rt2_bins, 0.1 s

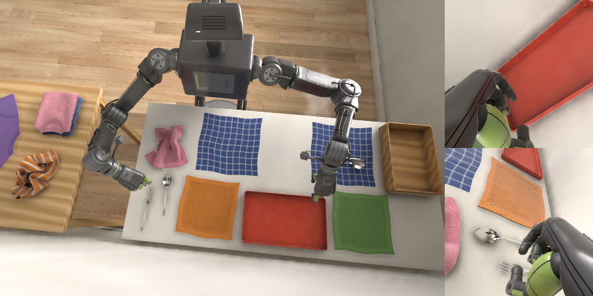R 502 -260 115, -1 0 -100, 36 93 0, 9, tips 17 29 106, 18 64 107, 6 43 74, -10 40 65, -21 39 60. L 469 444 120, 0 1 -100, -100 0 0, 24, tips 17 -20 106, 16 -74 108, 6 -44 74, -10 -40 66, -21 -39 59. Base. Camera 640 90 1125, -29 -3 -96, -10 99 0

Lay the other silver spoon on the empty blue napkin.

0 131 139 122 128 128 141 228 128 128 128 128 128 128 128 128 128 128 128 128 128 128 128 128 128 128 128 128 128 190 128 128 128 128 128 128 128 128 128 128 128 128 128 128 128 128 128 128
